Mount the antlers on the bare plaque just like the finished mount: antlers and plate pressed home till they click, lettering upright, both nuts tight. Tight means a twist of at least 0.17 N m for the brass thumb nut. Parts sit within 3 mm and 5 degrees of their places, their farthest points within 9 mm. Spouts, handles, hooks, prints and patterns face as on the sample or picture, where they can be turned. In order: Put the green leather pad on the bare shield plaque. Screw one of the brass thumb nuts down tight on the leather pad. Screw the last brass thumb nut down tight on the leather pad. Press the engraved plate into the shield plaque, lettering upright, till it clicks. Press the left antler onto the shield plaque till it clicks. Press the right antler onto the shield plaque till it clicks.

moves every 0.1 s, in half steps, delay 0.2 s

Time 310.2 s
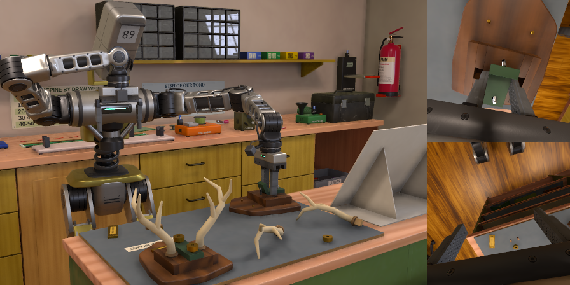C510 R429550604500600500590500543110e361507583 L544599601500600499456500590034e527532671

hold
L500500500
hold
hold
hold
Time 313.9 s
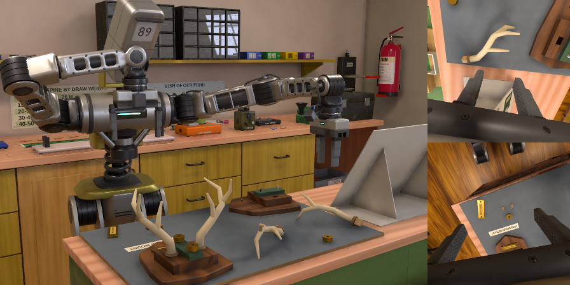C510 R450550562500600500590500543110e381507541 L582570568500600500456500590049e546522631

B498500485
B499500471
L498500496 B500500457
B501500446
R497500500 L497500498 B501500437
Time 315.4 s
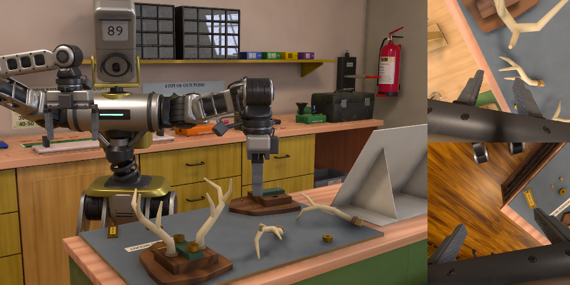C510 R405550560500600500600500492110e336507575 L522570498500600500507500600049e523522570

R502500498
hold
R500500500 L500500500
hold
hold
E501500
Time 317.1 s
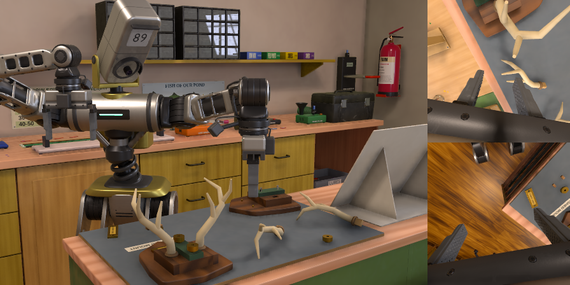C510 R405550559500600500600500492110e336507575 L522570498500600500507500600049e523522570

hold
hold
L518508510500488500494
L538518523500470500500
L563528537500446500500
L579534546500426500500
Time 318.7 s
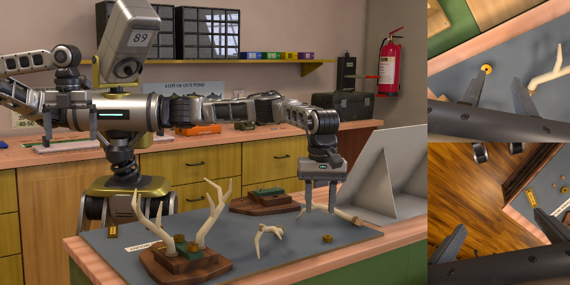C510 R405550559500600500600500492110e336507575 L570592526499600500400500493043e543533593

L502526501
L500508500
hold
hold
L498514499502504501500
L498528499502508501500
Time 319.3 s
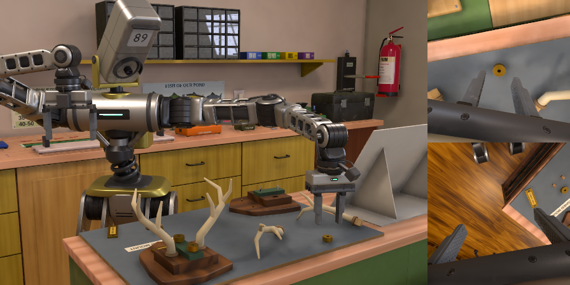C510 R405550559500600500600500492110e336507575 L572598527500600500401500484043e544535594

L500536500501508498500
L500536500
L500532500500502500500
L500524500
L498514499
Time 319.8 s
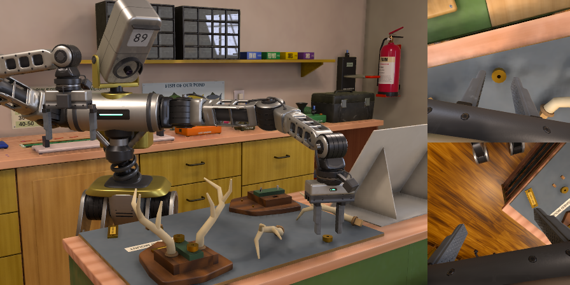C510 R405550559500600500600500492110e336507575 L572606527500600501401500488043e543537592

hold
hold
hold
L502500501500500500460
L502500501500500500460
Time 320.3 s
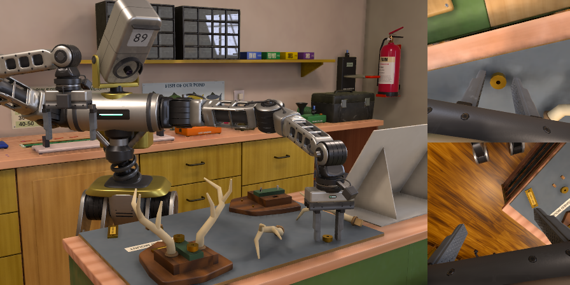C510 R405550559500600500600500492110e336507575 L572608527500600501401500489043e543538591

L500500500500500500476
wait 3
L500476500
L500450503
L500418506
L501394511
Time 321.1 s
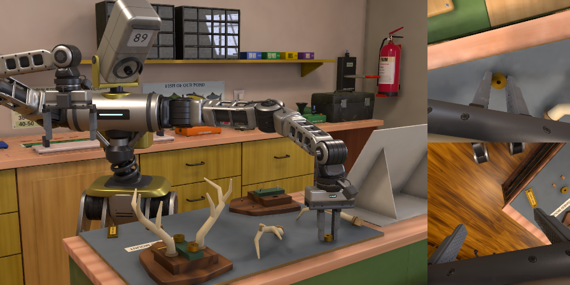C510 R405550559500600500600500492110e336507575 L572603527500600500401500489023e543536593

L501382520
L502384531
L505404558
L506430578
L507448565
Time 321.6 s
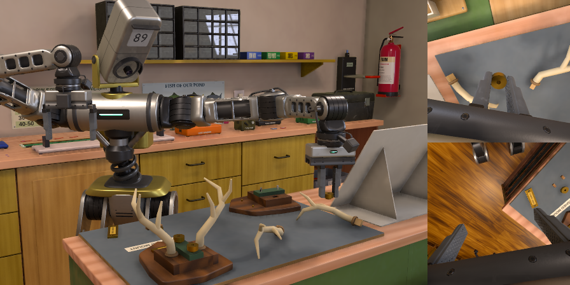C510 R405550559500600500600500492110e336507575 L572573535500600500401500489023e547531602

L504458535
L499476513
hold
hold
hold
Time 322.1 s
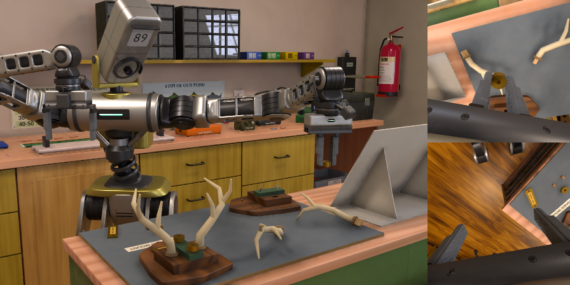C510 R405550559500600500600500492110e336507575 L573564545500600501401500489023e549532609

B500500501
B500500508
B500500521
L501502501 B500500535
R503500500 L503502503 B500500548
L503500503 B500500559
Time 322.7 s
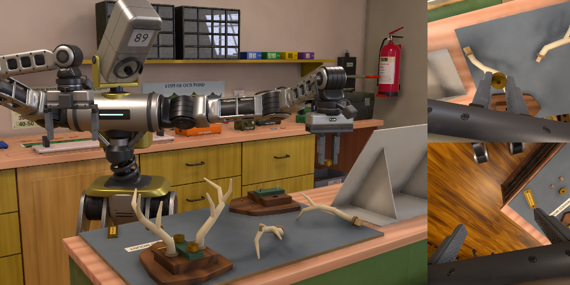C510 R410550559500600500600500498110e340507570 L579564554500600501402500483023e551532616

B500500566
L500500503 B500500570
B500500572
B500500570
B500500564
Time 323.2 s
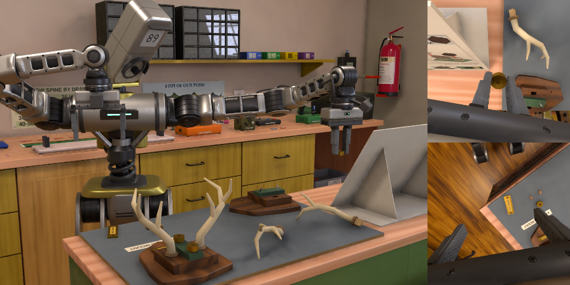C510 R432550558500600500597500523110e361507552 L596564597500600500409500459023e553532650

B500500556
L499498498 B500500545
B500500532
B500500518
L501500496
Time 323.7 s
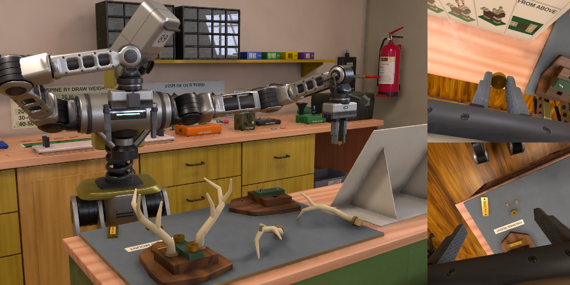C510 R448550562500600500591500541110e380507541 L602564630500600500418500442023e550532675

R497500499
hold
hold
L500500500
hold
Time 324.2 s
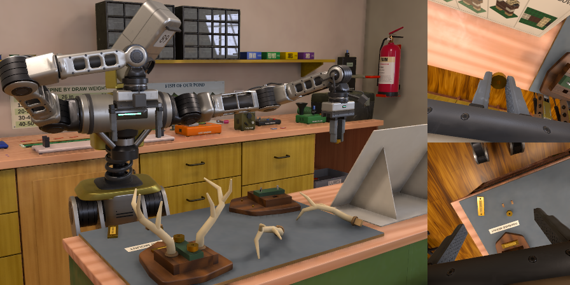C510 R449550562500600500590500543110e381507541 L602564633500600500419500441023e550532676

hold
L482508489500486500500
L459516478500468500500
L438520468500444500500
L423520459500424500500
L417514456498414501500
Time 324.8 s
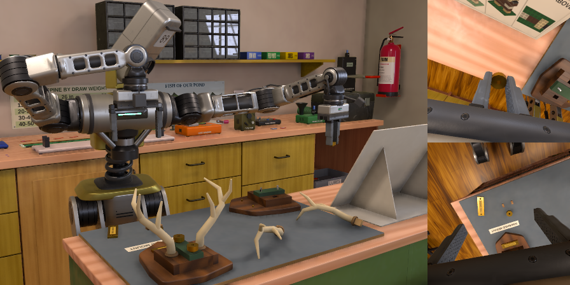C510 R449550562500600500590500543110e381507541 L594567628500600501436501423023e549535679

L421510460498412501500
L425508460499410503500
L427508459499408503500
L428510461501408502500
L430514463500410500500
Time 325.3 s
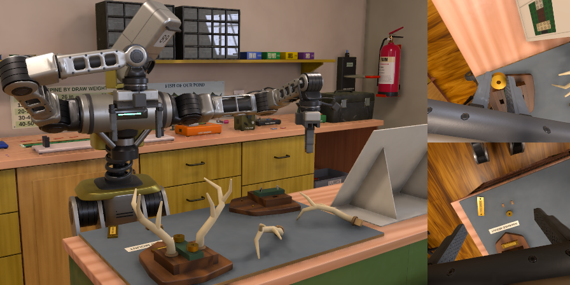C510 R449550562500600500590500543110e381507541 L573570617500600500514500401023e548536681

L433526464498410501500
L438540466498410501500
L443558469499414503500
L450572473499422503500
L469564483500448500500
